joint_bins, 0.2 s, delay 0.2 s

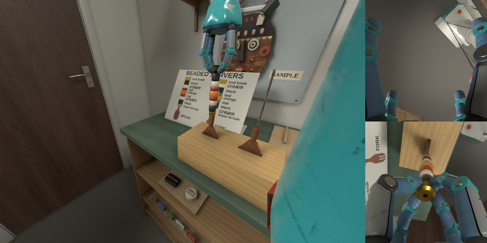R joints 72 105 -56 134 -69 89 167, 295 -381 1090, -1 -1 -100, 49 87 -1, 18, tips 0 -16 122, 15 0 122, 0 15 122, -16 0 122. L joints 112 49 -67 78 -65 111 -30, 454 161 1274, 0 0 -100, 0 -100 0, 126, tips 0 73 123, 73 0 123, 0 -73 123, -73 0 123. Torso joints 478. Base. Head -49 26. Camera 137 -69 1103, 59 -68 -44, -75 -66 0

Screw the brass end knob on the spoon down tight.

128 127 129 128 128 128 121 49 128 126 128 130 128 128 128 130 128 126 128 128 128 128 128 128 128 128 128 255 128 128 128 128 128 128 128 128 128 128 128 128 128 128 128 128 128 128
